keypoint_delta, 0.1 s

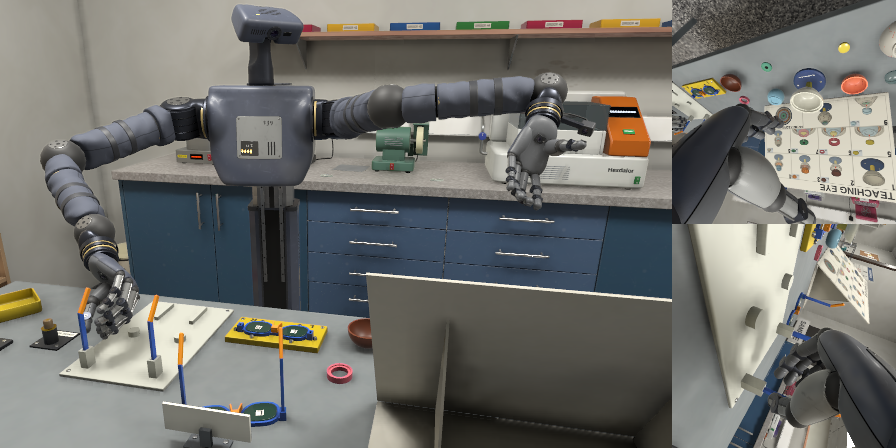R -400 404 711, -16 45 -88, 99 7 -14, 17, tips 15 31 124, 21 63 125, 4 62 125, -12 63 122, -28 65 109. L 368 154 785, -4 15 -99, 47 -87 -15, 96, tips 15 12 123, 21 -106 124, 4 -106 125, -13 -107 122, -28 -104 102. Base. Camera 462, 0 29 96, 100 0 0

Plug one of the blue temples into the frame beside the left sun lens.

R497500490505501499496500500t500500500i500500500m500500500l500500500 L500500500 B500500500
